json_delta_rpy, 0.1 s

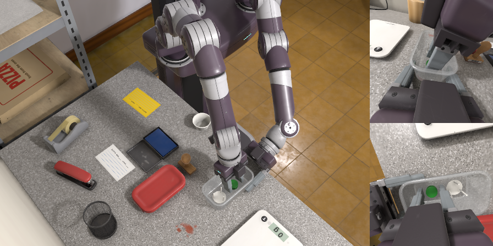R 501 -345 26, 18 0 -98, 2 -100 1, 41. L 501 -321 18, -1 -94 -34, -100 1 0, 77. Camera 912 -818 1233, -46 35 -82, 66 75 -6

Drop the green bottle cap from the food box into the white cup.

{"right": {"position": {"x": 0.4, "y": 0.2, "z": -0.8}}, "left": {"grip": 0.71}}
